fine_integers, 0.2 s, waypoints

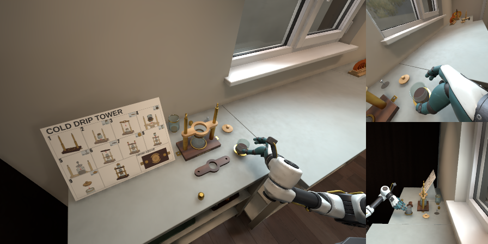R 358 -453 84, 63 -46 -63, -59 -81 0, 74, tips 15 3 124, 24 92 125, 6 91 125, -10 40 66, -21 39 59. Base. Camera 535 63 662, 19 -70 -69, -96 -27 1
35827,-45260,8361,24870,-8095,11874,7403,1505,254,12414,2370,9166,12531,626,9147,12501,-1019,4009,6604,-2110,3930,5938,0,0,0

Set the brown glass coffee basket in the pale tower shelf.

37246,-46305,6691,24886,-8091,11885,6623,1505,854,12414,2370,8666,12531,626,8647,12501,-1023,4008,6611,-2156,3931,5949,-1,-2,0
